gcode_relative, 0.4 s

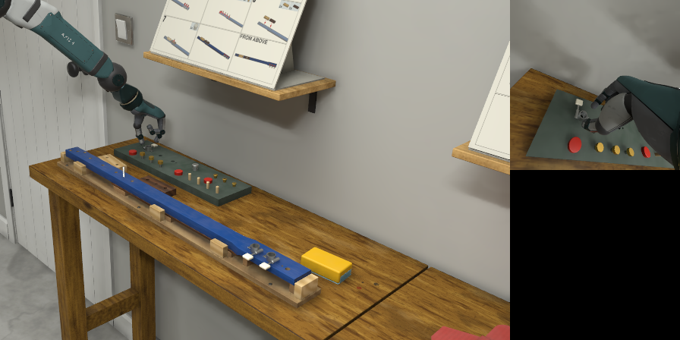R 124 708 927, -13 4 -99, 30 95 0, 15, tips 15 25 125, 15 68 125, 6 43 74. Base. Camera 1471 -263 1547, -63 67 -39, 71 70 5

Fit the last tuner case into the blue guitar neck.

G91 G1 X-5.4 Y1.7 Z-18.0 A-0.1 B0.0 C0.5 S15.3
